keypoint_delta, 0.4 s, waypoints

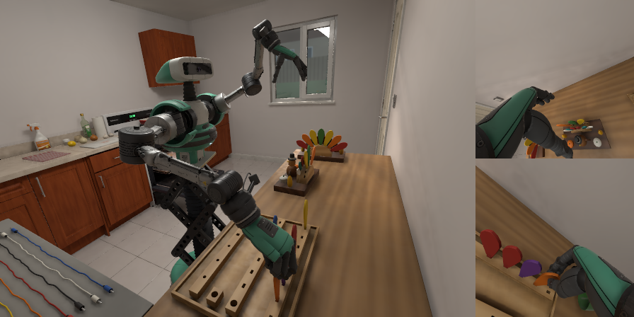R 56 400 381, 0 100 0, 88 0 -48, 0, tips 15 37 124, 24 52 126, 6 54 124, -10 40 63, -21 39 56. L 210 8 970, 0 100 0, -97 0 24, 96, tips 15 12 123, 21 -106 124, 4 -106 125, -13 -107 122, -28 -104 102. Base. Camera 1402, -3 33 94, 100 8 0

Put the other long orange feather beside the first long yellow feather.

R500461501503500497495500501t504524489i496486494m499489495r500500496l500500497 L500500500 B500500500
